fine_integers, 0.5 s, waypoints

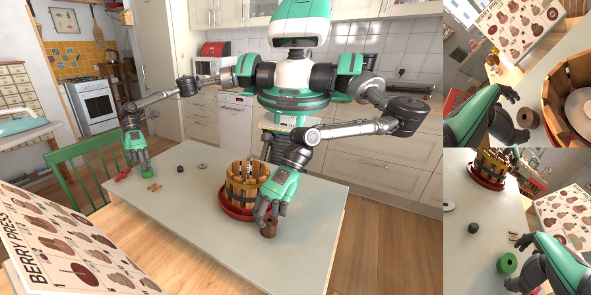R 529 -462 167, 0 0 -100, 63 78 0, 64, tips 15 7 124, 24 86 126, 6 86 125, -10 40 66, -21 39 60. L 609 58 182, -1 0 -100, -93 36 1, 63, tips 15 -8 124, 24 -86 125, 7 -86 125, -10 -40 66, -21 -39 60. Base. Camera 1035 132 595, -80 -39 -45, -43 90 -3
52932,-46194,16742,10453,29579,-44,6389,1494,710,12415,2411,8613,12555,623,8585,12501,-996,4047,6632,-2145,3860,5975,60874,5828,18200,17808,-25832,-79,6295,1478,-793,12438,2405,-8583,12547,665,-8593,12502,-1007,-3996,6625,-2120,-3871,5985,0,0,0

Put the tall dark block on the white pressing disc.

52932,-46195,16743,10454,29579,-43,6416,1498,699,12414,2408,8633,12555,619,8605,12504,-1001,4055,6585,-2120,3857,5980,60781,5998,16077,17846,-25894,-13,6325,1486,-766,12436,2400,-8577,12537,661,-8614,12504,-1013,-4015,6569,-2091,-3861,5982,1,4,1
